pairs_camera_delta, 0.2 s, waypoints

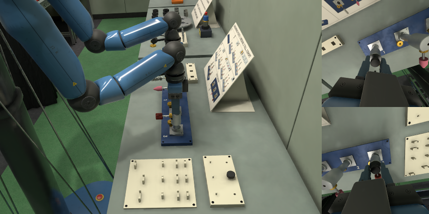R 56 4 1000, 5 82 58, -4 58 -82, 31. L 58 -165 1200, 5 82 57, -58 49 -65, 31. Base. Camera 707, -5 -82 -57

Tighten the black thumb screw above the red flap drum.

R: position x=+0 y=+0 z=+0 rotation rx=-1.5 ry=-23.9 rz=-16.7 | L: position x=+0 y=+0 z=+0 rotation rx=-1.4 ry=-22.1 rz=-15.4 | base forward=+0 left=+0 turn_left=+0.0
